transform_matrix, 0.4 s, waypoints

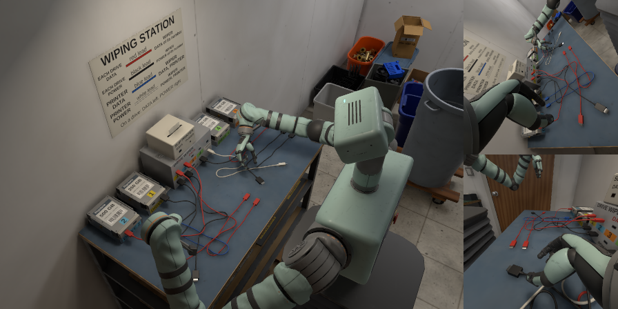R 455 -184 56, -65 20 -73, 29 96 0, 20, tips 12 17 104, 13 62 105, 5 36 62. L 416 314 233, 15 8 -99, -42 91 0, 11, tips 13 -23 104, 13 -56 105, 5 -37 62. Base. Camera -24 697 1132, 38 -59 -71, -84 -54 0
right matrix: -0.697 0.295 -0.653 0.455 0.216 0.956 0.200 -0.184 0.683 -0.002 -0.730 0.056; gripper: 0.020; thumb: 0.012 0.017 0.104; index: 0.013 0.062 0.105; middle: 0.005 0.036 0.062
left matrix: -0.894 -0.422 0.151 0.416 -0.416 0.906 0.076 0.314 -0.169 0.005 -0.986 0.233; gripper: 0.011; thumb: 0.013 -0.023 0.104; index: 0.013 -0.056 0.105; middle: 0.005 -0.037 0.062
base: 0.000 0.000 0.000

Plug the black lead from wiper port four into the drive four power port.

right matrix: -0.697 0.296 -0.654 0.416 0.218 0.955 0.200 -0.172 0.684 -0.003 -0.730 0.035
left matrix: -0.894 -0.422 0.151 0.416 -0.416 0.906 0.075 0.314 -0.169 0.004 -0.986 0.233; index: 0.012 -0.056 0.105
